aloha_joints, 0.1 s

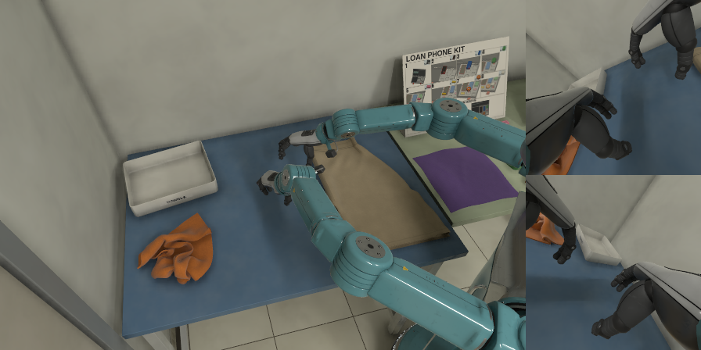R joints 102 16 -88 59 62 -49 46, 754 -69 924, 16 16 -98, 97 13 18, 73, tips 15 3 125, 21 91 125, 4 91 125. L joints 116 12 -117 57 93 -44 44, 727 72 911, -1 -11 -99, -99 14 -1, 58, tips 15 -11 124, 21 -83 125, 4 -84 125. Torso joints 199. Base. Camera 328 633 1781, 42 -52 -75, -82 -57 -6
[2.024, 0.206, -2.034, 0.991, 1.631, -0.768, 0.769, 0.60, 0.015, -0.011, 0.124, 0.021, -0.083, 0.125, 0.004, -0.084, 0.125, 1.776, 0.279, -1.529, 1.024, 1.081, -0.862, 0.809, 0.76, 0.015, 0.003, 0.125, 0.021, 0.091, 0.125, 0.004, 0.091, 0.125, 0.199, 0.000, 0.000, 0.000]

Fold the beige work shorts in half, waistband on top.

[2.021, 0.205, -2.033, 0.987, 1.632, -0.767, 0.766, 0.60, 0.015, -0.011, 0.124, 0.021, -0.083, 0.125, 0.004, -0.084, 0.125, 1.809, 0.269, -1.574, 1.003, 1.203, -0.941, 0.750, 0.76, 0.015, 0.003, 0.125, 0.021, 0.091, 0.125, 0.004, 0.091, 0.125, 0.199, 0.000, 0.000, 0.000]
